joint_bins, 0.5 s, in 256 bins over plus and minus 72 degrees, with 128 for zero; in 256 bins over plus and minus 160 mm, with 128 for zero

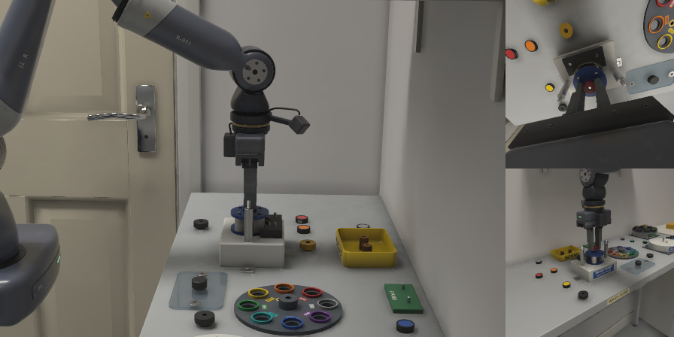R joints -7 34 84 0 62 10, 516 60 949, 0 0 -100, -4 -100 0, 21. Torso joints 483. Camera 499 -1178 1340, 2 96 -26, 100 -1 1

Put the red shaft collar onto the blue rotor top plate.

128 126 127 128 131 128 29 128
